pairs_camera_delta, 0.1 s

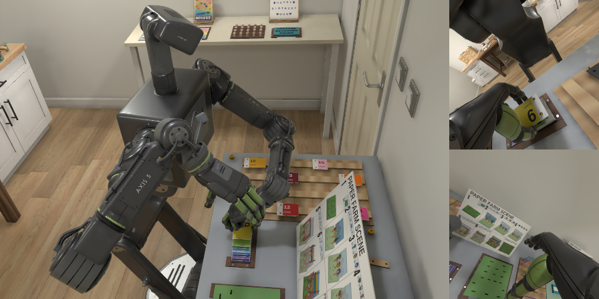R 20 128 875, 7 78 63, 95 13 -27, 96, tips 15 -12 123, 21 106 124, 4 106 125, -13 107 122, -28 104 102. L 57 248 1297, 7 78 63, 99 2 -13, 55, tips 16 -12 125, 24 -82 126, 6 -82 126, -10 -41 60, -22 -41 55. Base. Camera 1069, -7 -78 -63

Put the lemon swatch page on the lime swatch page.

R: position x=+0 y=+0 z=+0 rotation rx=-0.1 ry=+0.0 rz=+0.0 | L: position x=+0 y=+1 z=+1 grip=-15 thumb thumb_x=+1 thumb_y=-6 thumb_z=+0 index index_x=+0 index_y=+2 index_z=+0 middle middle_x=+0 middle_y=+2 middle_z=+0 ring ring_x=+0 ring_y=+0 ring_z=+0 little little_x=+0 little_y=+0 little_z=+0 | base forward=+0 left=+0 turn_left=+0.0
